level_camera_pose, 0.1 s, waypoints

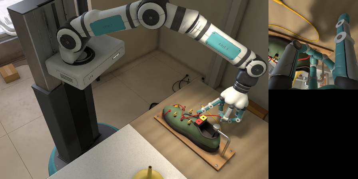R 365 751 613, -26 94 -22, 16 -18 -97, 2, tips 0 -8 133, 95 -31 143, 5 5 131, -7 9 134, -97 -31 142. Base. Camera 825, 0 69 73, 100 0 0
R591688403474594478516482403002t500500500i500500500m500500500r500500500l500500500 B500500500

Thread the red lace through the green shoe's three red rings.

R591688403474594478517482403000t500506495i505498496m496498498r505494495l497499498 B501500500
